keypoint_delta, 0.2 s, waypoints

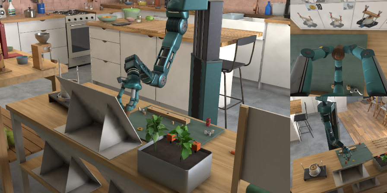R -84 609 1515, -19 91 -37, -33 29 90, 26, tips 0 -22 152, 18 10 152, -18 11 152. Base. Camera 713, 0 34 94, 100 0 0

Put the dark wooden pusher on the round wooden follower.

R482466537482499510495492484t500510495i487492494m512493494 B500500500
